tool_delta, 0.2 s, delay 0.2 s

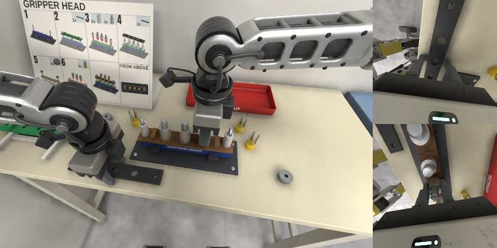R 43 317 241, 0 100 0, 16 0 99, 27. L -176 387 188, 0 100 0, 16 0 99, 51. Base. Head 1 49. Camera 1249, 0 76 65, 100 0 0

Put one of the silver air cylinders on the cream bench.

R500500493500500500473 L500500499500501500500 B500500500
